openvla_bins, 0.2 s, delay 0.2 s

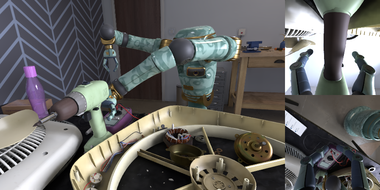R -148 -119 807, 6 95 30, 94 -15 30, 14, tips 0 -12 96, 0 12 97. L -133 64 490, -27 53 -80, 95 3 -30, 70, tips 0 41 97, 0 -40 97. Camera 323, -5 -95 -31

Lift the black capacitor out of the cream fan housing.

128 128 128 128 128 128 43 128 128 128 128 128 128 132 123 140 128 128 128 215 128 128 128 128 128 128
